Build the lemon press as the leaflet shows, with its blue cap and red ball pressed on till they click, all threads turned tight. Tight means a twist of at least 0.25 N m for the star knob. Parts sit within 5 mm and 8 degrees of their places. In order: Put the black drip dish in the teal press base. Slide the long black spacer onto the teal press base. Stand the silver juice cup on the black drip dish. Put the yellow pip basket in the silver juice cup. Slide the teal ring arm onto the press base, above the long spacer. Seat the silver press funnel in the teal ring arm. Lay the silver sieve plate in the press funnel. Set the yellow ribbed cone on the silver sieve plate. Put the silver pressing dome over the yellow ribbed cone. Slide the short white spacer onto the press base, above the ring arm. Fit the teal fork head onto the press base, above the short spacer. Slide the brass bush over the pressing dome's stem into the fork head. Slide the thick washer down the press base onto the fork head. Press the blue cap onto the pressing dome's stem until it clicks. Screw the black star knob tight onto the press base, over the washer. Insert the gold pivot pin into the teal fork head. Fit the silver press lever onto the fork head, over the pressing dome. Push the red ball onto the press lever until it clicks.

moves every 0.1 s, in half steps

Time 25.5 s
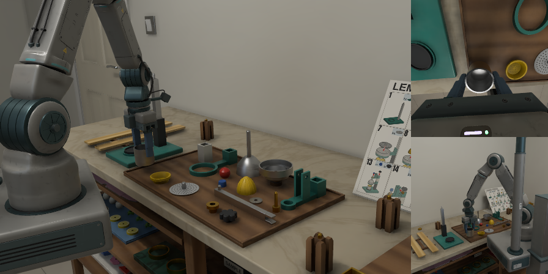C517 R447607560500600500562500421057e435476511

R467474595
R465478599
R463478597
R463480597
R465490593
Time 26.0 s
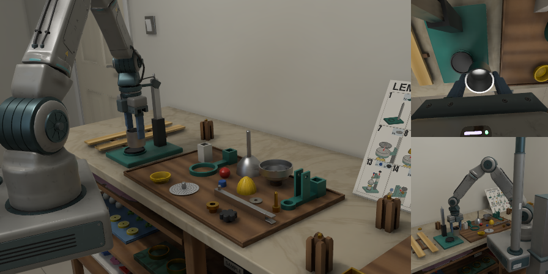C517 R439602583500600499562499421057e430481521

R469502582
R480520555
R492534525
R499526506
R500510500
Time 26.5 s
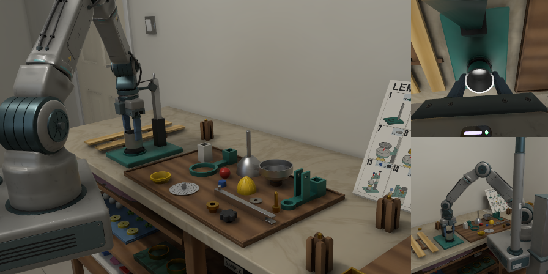C517 R434606595500600499562500421057e429489530

hold
hold
hold
R502502499
R502504499
R500508500
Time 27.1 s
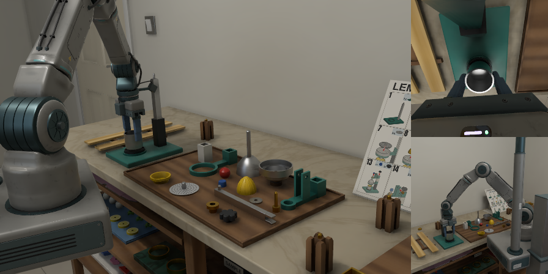C517 R434607595500600500562500421057e429489530

R500510500
R499512498
R500512497
hold
R500502500
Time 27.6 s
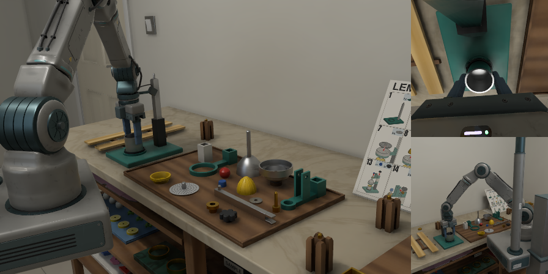C517 R434610595500600500562500421057e429490532

hold
hold
R500500500500500500511
hold
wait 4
R502472499
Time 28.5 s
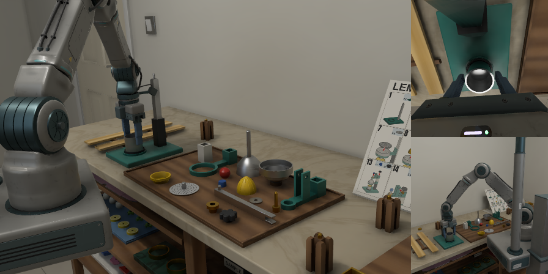C517 R434610595500600500562500421068e429490532

R505442491
R515424467
R526430440500500500510
R538458417
R547488402
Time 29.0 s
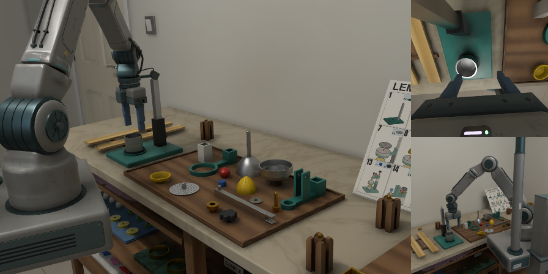C517 R439595585500600500562500421078e429479518

R549510395
R549516395
R546518395
R547518397
R549518395
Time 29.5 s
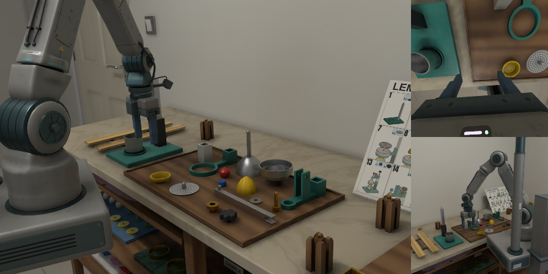C517 R452599558500600500562500421078e433472504

R548520398
R542532409
R533548426498500501500
R520558455
R509554480
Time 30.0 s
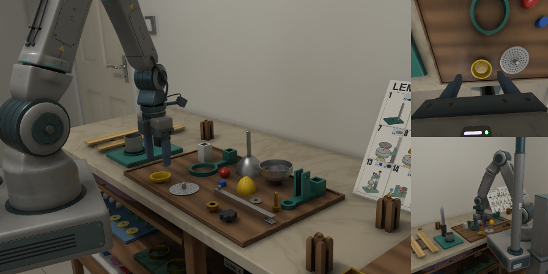C517 R461607538499600500562500421078e440473500

R502532496
R500510500
R500500500
hold
R500502500
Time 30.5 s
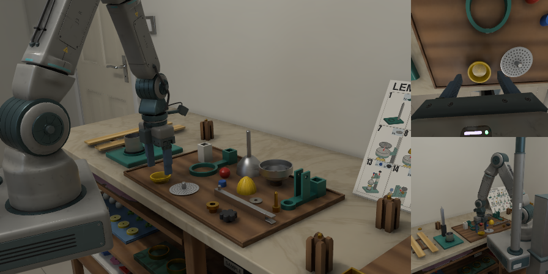C517 R462613537499600500562500421078e443475503

R500514500
R500526500
R500528500
R501520502
R500510500
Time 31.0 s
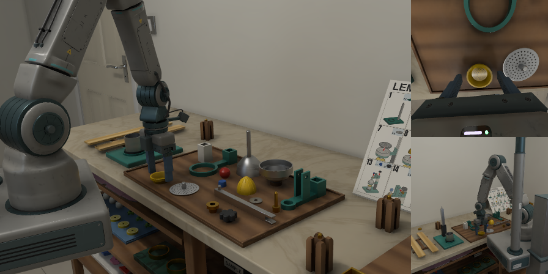C517 R462618537499600499562500421078e445478507

hold
hold
R502500499500500500476
hold
hold
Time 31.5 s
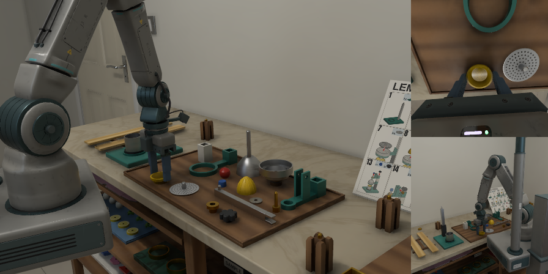C517 R462618537499600499562500421056e445478507

hold
hold
R500500500500500500496
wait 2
R498476501
R496452508
R488438526
R477440547
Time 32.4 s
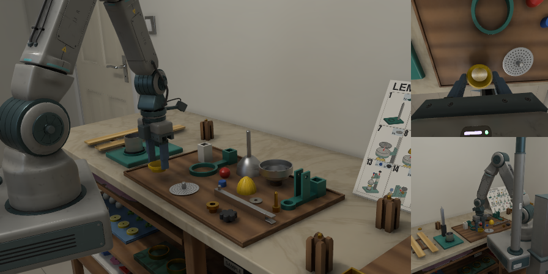C517 R460609540500600500562500421056e441474503

R467452574
R458466591
R455474599
R453476603
R453476601
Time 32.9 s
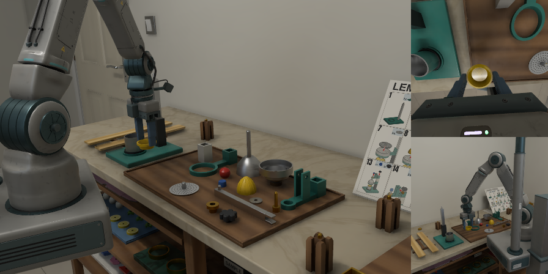C517 R449600564499600499562500421056e433474508

R453476601e489520540
R453476601
R453478601
R455484596
R461496589
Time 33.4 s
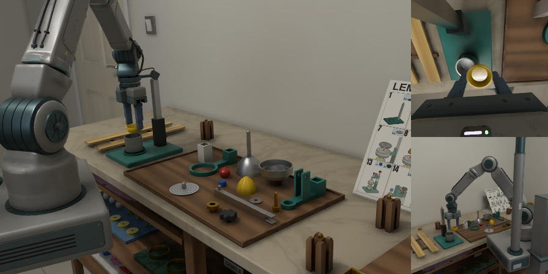C517 R438595587499600499562500421056e430481520

R474518560
R487536529
R498528507
R500510500
hold
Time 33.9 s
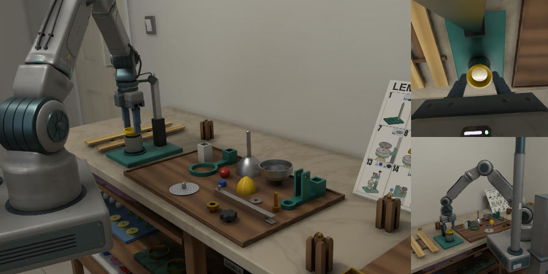C517 R434600595499600499562500421056e429486527

hold
hold
R500502500
R499506498
R499510498
R500512497
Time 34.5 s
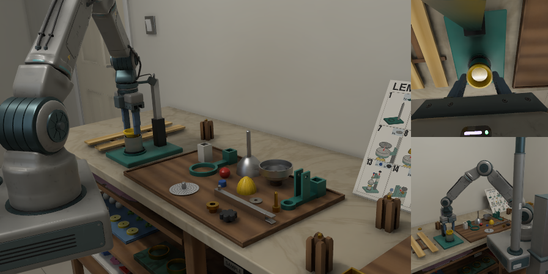C517 R434602595499600499562500421056e429487528

R502512499
R500512500
R500510500
R500508500
hold
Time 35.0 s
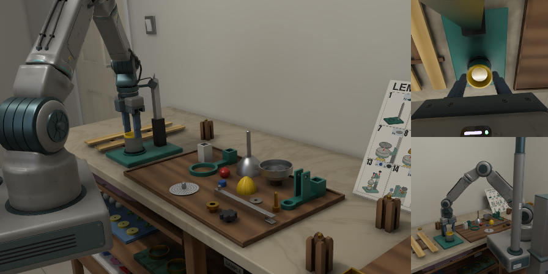C517 R434604595499600499562500421056e429488529

R500502500
hold
hold
R500502500500500500512
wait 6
R499498498
hold
hold
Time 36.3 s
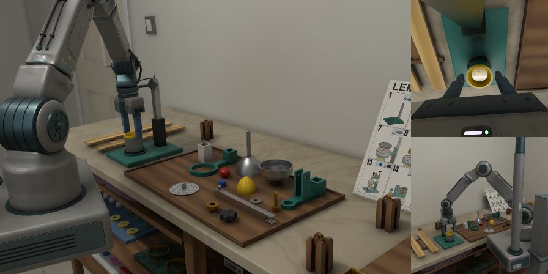C517 R434605595499600499562500421068e429488529

hold
R507476496
R518452490502500499473
R545442479505500493500
R570448463506500492500
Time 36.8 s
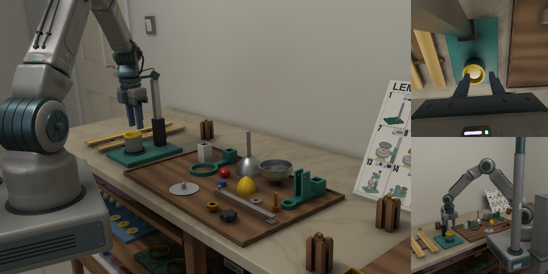C517 R438597593501600501562500422041e429484524

R587454457508502491500
R593458455507502489500
R594466454508500488500
R596474453508500488500
R599486450508502488500
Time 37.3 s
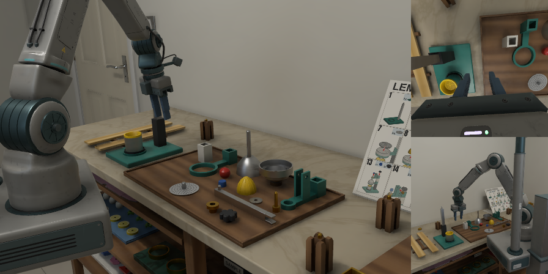C517 R464587581511599509561500421041e433476511

R599496450507502489500
R597512451507500489500
R596524453508500488500
R593536452508502488500
R588544456508502491500
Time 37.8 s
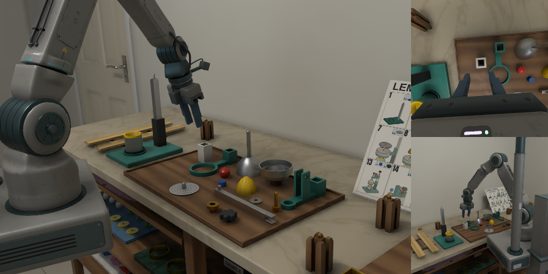C517 R489592569521597516560500420041e440475505

R584552460508500491500
R576558463507500489500
R557566471
R536570481503500495500
R521566491
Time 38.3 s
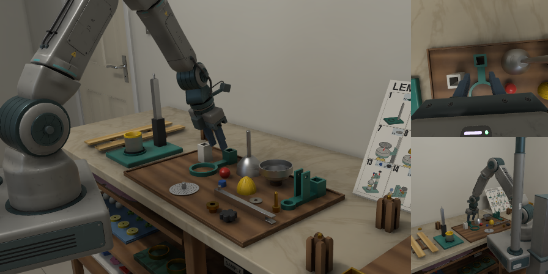C517 R504607562526594520560500420041e451482509

R509552495
R502530499
hold
hold
hold
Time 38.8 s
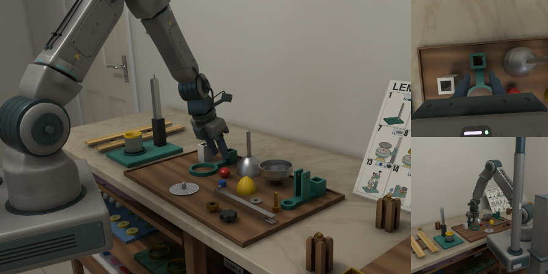C517 R505614561527594520560500420041e454486513

R500516500
R500530500
R500532500
R501522502
hold
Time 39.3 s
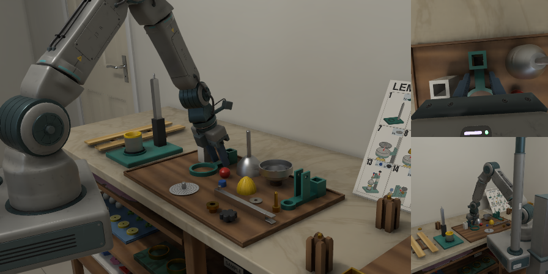C517 R505620561527594520560500420041e456490516

R500504500
hold
R499500498500502500471
hold
hold
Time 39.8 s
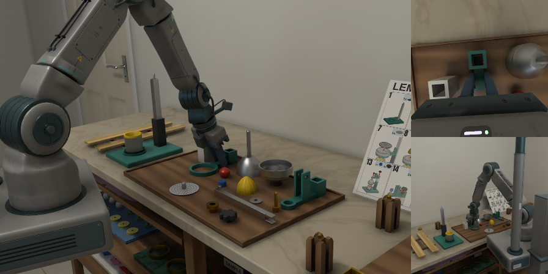C517 R505620561527594520560500420021e455490517

hold
hold
hold
R498476501
R497454503
R492432506
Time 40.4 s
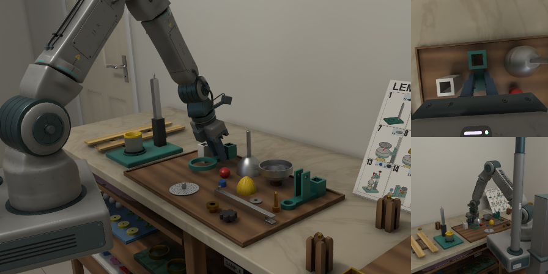C517 R504614561527594520560500420021e454487515

R483424511
R472416523
R459412531
R452410537
R449410539
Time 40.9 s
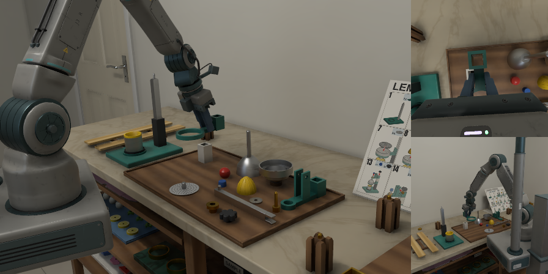C517 R495592568527594520560500420021e442477507

R449412539500498500500
R448412540
R449412542
R447414543
R443418544
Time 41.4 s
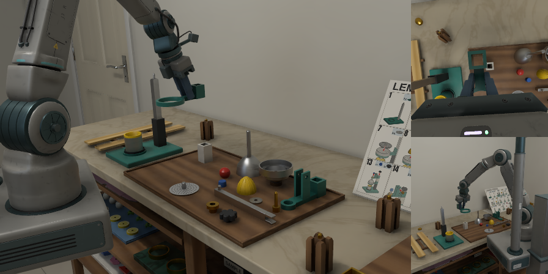C517 R481570579527594520561500420021e430470501

R438422548
R434430552500498500500
R429436556
R425446559
R423452561
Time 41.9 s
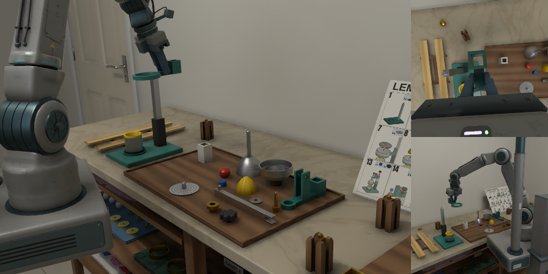C517 R465554591527594520561500421021e424469501

R421462562
R425474559502498499500
R440506549
R457536536
R477548519
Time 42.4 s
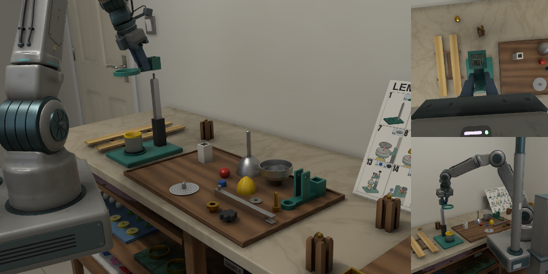C517 R447554605527594521562499421021e420472509

R491544505
R499526498
hold
hold
hold
R500500500
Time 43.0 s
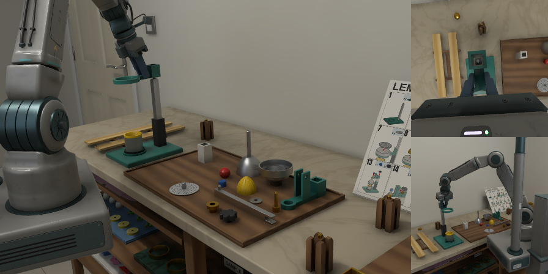C517 R447559605527594521562500421021e420473511

R500504500
R499508498
R500510497
R502510499
R500512500
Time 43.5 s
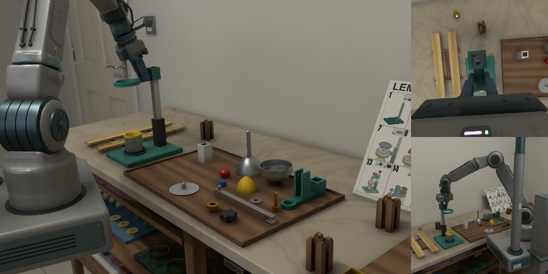C517 R447561605527594521562500421021e420474512

R500512500
R499510498
R502506499
hold
hold
hold
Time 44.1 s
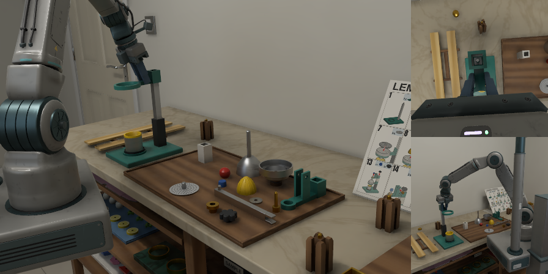C517 R447563605527594521562500421021e420474512

R500520500
R500544500
R500562500
R500566500
R500568500
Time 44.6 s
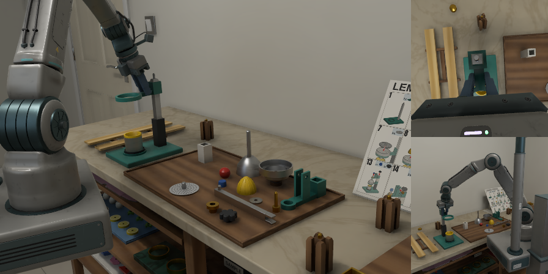C517 R447574605527594521562500421021e420477517

R500570500
R500568500
R500562500
R500546500
R500530500
